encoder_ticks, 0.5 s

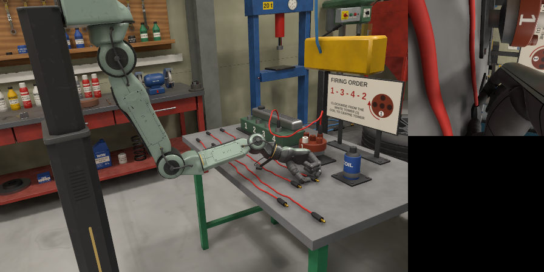R joints 14 12 87 -39 -42 -20, 679 -276 7, 12 -81 -57, 99 8 9, 15, tips 21 33 128, 23 81 130, 8 52 89, -13 48 79. Torso joints 602. Base. Camera -150 -1023 575, 42 85 -32, 88 -47 -8
2204,2183,3037,1603,1570,1818,15,21,33,128,23,81,130,8,52,89,-13,48,79,602,0,0,2048

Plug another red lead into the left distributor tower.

2205,2184,3032,1599,1573,1824,8,22,37,129,23,75,130,8,52,90,-13,49,79,602,0,0,2048
